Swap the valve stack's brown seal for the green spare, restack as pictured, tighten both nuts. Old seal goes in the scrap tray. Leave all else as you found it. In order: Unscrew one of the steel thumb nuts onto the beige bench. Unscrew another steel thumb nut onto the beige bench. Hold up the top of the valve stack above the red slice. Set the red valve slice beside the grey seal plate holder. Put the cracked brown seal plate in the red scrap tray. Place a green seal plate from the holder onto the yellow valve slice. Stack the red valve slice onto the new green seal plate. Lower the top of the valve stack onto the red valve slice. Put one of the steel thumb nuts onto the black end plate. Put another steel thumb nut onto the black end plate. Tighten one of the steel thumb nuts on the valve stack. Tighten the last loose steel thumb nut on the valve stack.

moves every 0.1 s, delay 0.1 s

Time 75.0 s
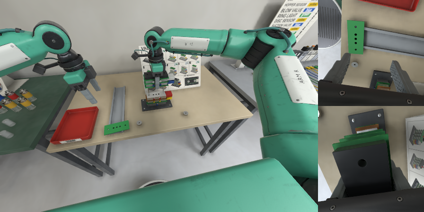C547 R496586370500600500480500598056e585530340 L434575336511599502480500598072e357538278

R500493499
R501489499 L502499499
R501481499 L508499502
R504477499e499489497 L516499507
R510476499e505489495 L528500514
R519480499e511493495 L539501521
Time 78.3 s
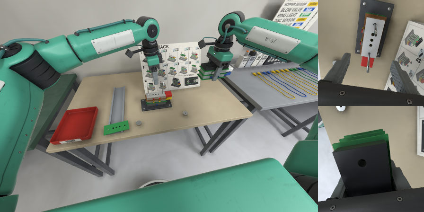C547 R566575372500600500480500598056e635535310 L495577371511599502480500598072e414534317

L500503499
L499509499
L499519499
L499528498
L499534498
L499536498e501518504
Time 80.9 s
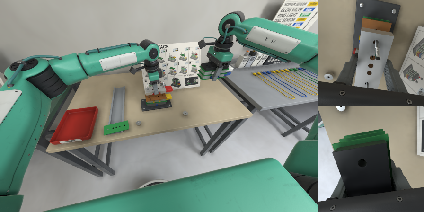C547 R566575371500600500480500598056e635535310 L495594371510599502481500598046e412542318

L499461499
L496463498
L492467496
L479475495e487489494
L466485493e474493490
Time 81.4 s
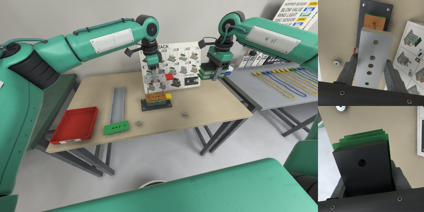C547 R566575372500600500480500598056e635535310 L494575371510599502481500598046e413533316

L454494490e463500487
L448499488e459505485
R499496499 L447502488e459506483
L449505487e461508482
L455513487499499500500e464513482
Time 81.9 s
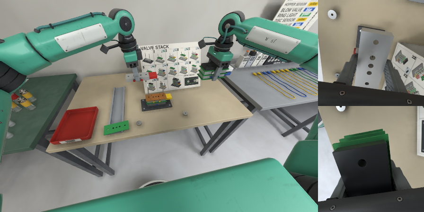C547 R566575372500600500480500598056e635535310 L471572366510599503481499598046e393532308

L461522488e468515483
L467532488e473518485
L471539488e475523486
L474543488500499500500e477524486
L475544488e479523486
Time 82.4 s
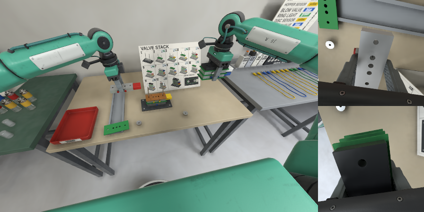C547 R566575372500600500480500598056e635535310 L451587361510599502480500598046e376541299

L476545487500499500500e480525485
L477543488e483524486
L482537490e488517489
L487529493
L493520496
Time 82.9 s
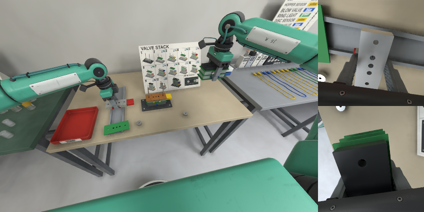C547 R567575372500600500480500598056e635535310 L439610355510599502479500598046e366552291

L497514498
L500509498500499499500
L500504499
L499501499
hold
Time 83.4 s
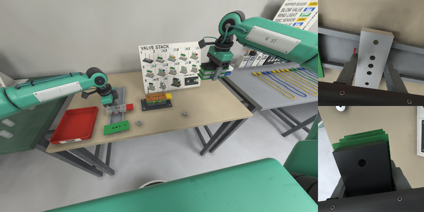C547 R567575372500600500480500598056e635535310 L438618354510599502478501597046e364556290

hold
hold
L500499498501500500526
hold
hold
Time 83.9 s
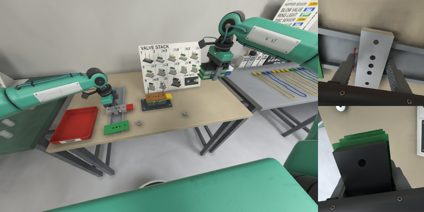C547 R567575372500600500480500598056e635535310 L438618354510599502478500597067e364556290

hold
L499494499
L499486499
L503474500
L509464502
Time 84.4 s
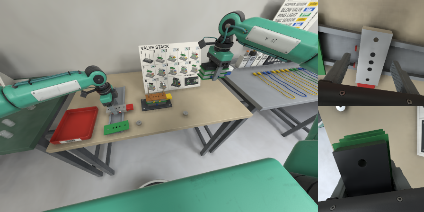C547 R567575372500600500480500598056e635535310 L438615354510599502478500597072e364555290

L518460506500501500500e515479514
L527460510
L534461512
L537463512500501500500
L538463513
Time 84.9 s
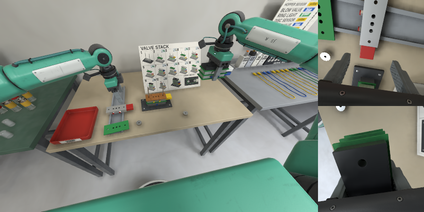C547 R566575372500600500480500598056e635535310 L451594360510599502479500598072e373545297

L539466513500501500500
L541471511500501500500e539483522
L545478511e541486521
L547485510e544490521
L549491509e545494519
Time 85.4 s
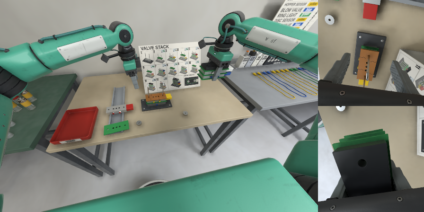C547 R566575372500600500480500598056e635535310 L474580367510599501480501598072e392537309

L545494508e543495516
L537496506
L526497504
L516498501
L508498500
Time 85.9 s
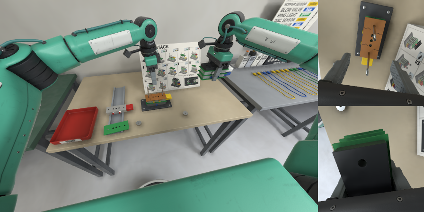C547 R566575372500600500480500598056e634535310 L493578371510599501480501598072e412534316

L503498499
hold
hold
L499504499
L499511499
L499522498
